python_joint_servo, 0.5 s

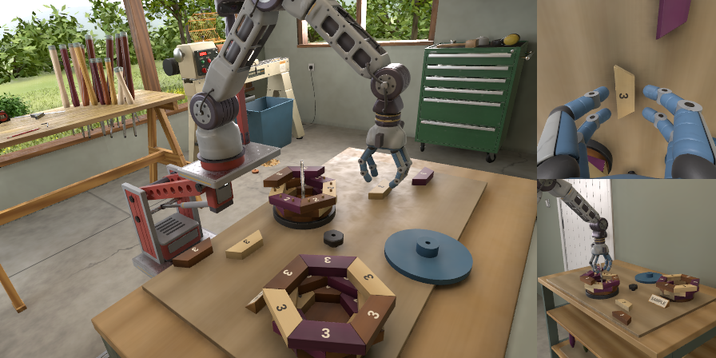R joints -6 34 98 0 47 7, 864 64 61, 0 0 -100, 100 -1 0, 47, tips 18 -31 146, 18 31 146, -18 32 146, -18 -32 146. Torso joints 382. Base. Camera 1175 -736 472, -61 67 -43, 76 64 -8
arm.servo_j([-0.111, 0.602, 1.717, 0.004, 0.826, 0.121])
arm.gripper.move(0.047)
arm.move_thumb(0.018, -0.031, 0.146)
arm.move_index(0.018, 0.031, 0.146)
arm.move_middle(-0.018, 0.032, 0.146)
arm.move_ring(-0.018, -0.032, 0.146)
torso.move(0.382)
base.move(0.000, 0.000, 0.000)

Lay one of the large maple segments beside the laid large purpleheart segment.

arm.servo_j([-0.113, 0.642, 1.732, -0.003, 0.778, 0.128])
arm.gripper.move(0.030)
arm.move_thumb(0.018, -0.024, 0.146)
arm.move_index(0.018, 0.024, 0.146)
arm.move_middle(-0.018, 0.023, 0.146)
arm.move_ring(-0.018, -0.023, 0.146)
